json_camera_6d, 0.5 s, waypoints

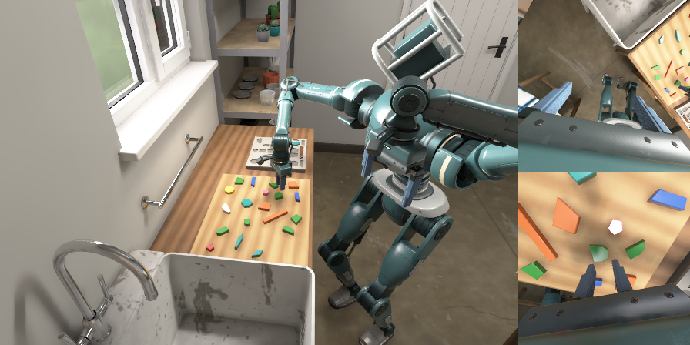R 93 52 1330, 3 81 59, -36 -54 76, 30. L 283 29 697, 3 81 58, -44 -51 74, 110. Base. Camera 887, -3 -81 -58
{"right": {"position": [0.093, 0.052, 1.330], "rotation": [-0.932, 0.239, -0.272, -0.360, -0.540, 0.761], "gripper": 0.030}, "left": {"position": [0.283, 0.029, 0.697], "rotation": [-0.897, 0.276, -0.346, -0.442, -0.511, 0.737], "gripper": 0.110}, "base": [0.000, 0.000, 0.000]}

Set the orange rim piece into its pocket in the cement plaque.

{"right": {"position": [0.068, 0.139, 1.223], "rotation": [-0.853, 0.324, -0.408, -0.520, -0.483, 0.704], "gripper": 0.030}, "left": {"position": [0.283, 0.029, 0.697], "rotation": [-0.897, 0.276, -0.346, -0.442, -0.512, 0.737], "gripper": 0.110}, "base": [0.000, 0.000, 0.000]}
